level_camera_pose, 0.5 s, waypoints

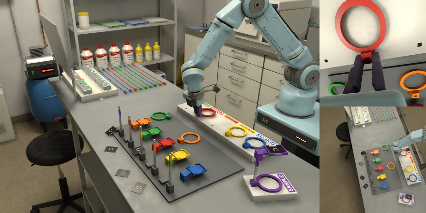R 164 557 1073, 21 97 12, 50 0 -86, 17. Base. Camera 612, 0 44 90, 100 1 0
R541639518521597512550500414017 B500500500

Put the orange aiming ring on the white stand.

R541641518521597512550500414032 B500499500
